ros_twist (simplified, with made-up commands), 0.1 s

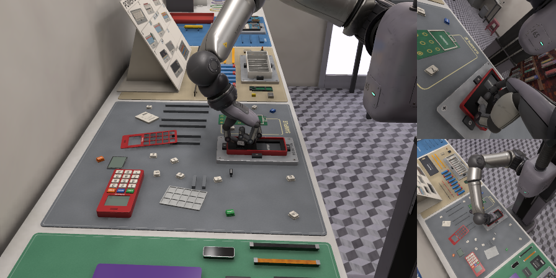R 388 5 19, 8 1 -100, -100 0 -8, 6, tips 15 25 91, 15 51 93, 5 37 56, -8 35 50. Base. Camera 417 764 473, 5 -86 -50, -100 -6 -1

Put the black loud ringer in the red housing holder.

twist: {linear: {x: 0.006, y: 0.008, z: -0.002}, angular: {x: 0.00, y: 0.00, z: 0.00}}
gripper: {position: 0.000}
thumb: {thumb_x: 0.000, thumb_y: 0.000, thumb_z: 0.000}
index: {index_x: 0.000, index_y: 0.000, index_z: 0.000}
middle: {middle_x: 0.000, middle_y: 0.000, middle_z: 0.000}
ring: {ring_x: 0.000, ring_y: 0.000, ring_z: 0.000}
cmd_vel: {linear: {x: 0.000, y: 0.000}, angular: {z: 0.00}}
